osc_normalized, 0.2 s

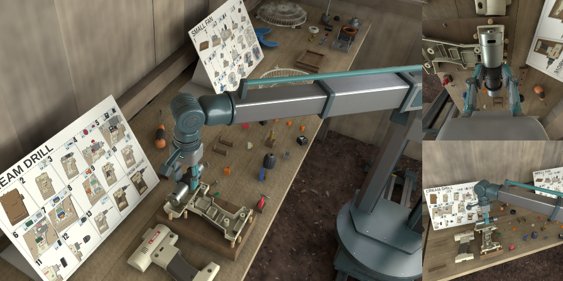R 718 -632 119, 0 0 -100, 0 -100 0, 37. Base. Camera 1345 -275 920, -67 -31 -67, -46 89 5

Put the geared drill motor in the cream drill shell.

[-0.002, 0.004, -0.009, 0.000, 0.000, 0.000, 1.00, 0.000, 0.000, 0.000]
